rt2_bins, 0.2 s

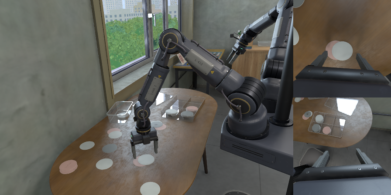R 398 -473 1064, 43 27 -86, 53 -84 0, 88. L 424 377 790, 0 -1 -100, -50 -87 0, 94. Base. Camera -167 956 1398, 65 -67 -37, -73 -68 -6

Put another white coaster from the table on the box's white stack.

0 128 128 128 128 128 128 50 127 127 120 128 128 128 37 128 128 128
